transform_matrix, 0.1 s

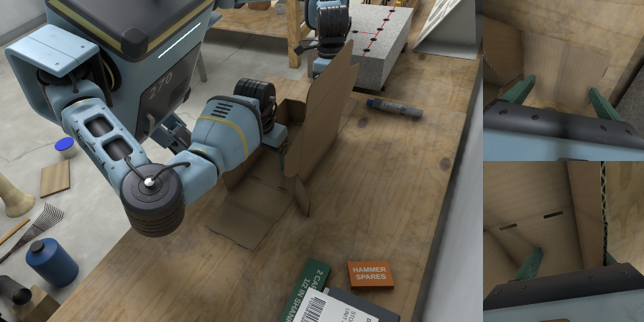R 398 -51 16, 1 11 -99, -99 12 1, 83. L 463 213 43, 3 -13 -99, 10 99 -13, 104. Base. Camera 726 -612 658, -42 58 -70, 87 47 -14
right matrix: -0.118 -0.993 0.006 0.398 -0.987 0.118 0.111 -0.051 -0.111 0.008 -0.994 0.016; gripper: 0.083
left matrix: -0.995 0.099 0.032 0.463 0.094 0.987 -0.132 0.213 -0.045 -0.128 -0.991 0.043; gripper: 0.104
base: 0.000 0.000 0.000

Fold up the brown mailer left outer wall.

right matrix: -0.123 -0.992 -0.037 0.398 -0.986 0.118 0.115 -0.052 -0.109 0.051 -0.993 0.004; gripper: 0.084
left matrix: -0.995 0.102 -0.003 0.465 0.102 0.992 -0.076 0.235 -0.005 -0.076 -0.997 0.032; gripper: 0.105
